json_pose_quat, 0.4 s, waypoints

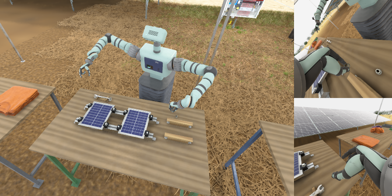R 517 -471 191, 49 50 -71, 71 -70 -1, 35, tips 13 7 105, 13 71 105, 5 36 62. L 458 335 113, -1 -5 -100, 9 99 -5, 1, tips 13 -30 104, 13 -51 105, 5 -38 53. Base. Camera 1220 484 966, -64 -31 -70, -46 89 3
{"right": {"position": [0.517, -0.471, 0.191], "rotation": [0.149, -0.854, -0.358, -0.347], "gripper": 0.035, "thumb": [0.013, 0.007, 0.105], "index": [0.013, 0.071, 0.105], "middle": [0.005, 0.036, 0.062]}, "left": {"position": [0.458, 0.335, 0.113], "rotation": [0.003, -0.046, -0.999, 0.025], "gripper": 0.001, "thumb": [0.013, -0.030, 0.104], "index": [0.013, -0.051, 0.105], "middle": [0.005, -0.038, 0.053]}, "base": [0.000, 0.000, 0.000]}

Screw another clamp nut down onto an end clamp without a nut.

{"right": {"index": [0.013, 0.072, 0.105], "middle": [0.005, 0.037, 0.062]}, "left": {"position": [0.505, 0.269, 0.112], "rotation": [-0.002, 0.100, -0.995, 0.026], "gripper": 0.000, "thumb": [0.014, -0.040, 0.101], "index": [0.015, -0.041, 0.102]}}
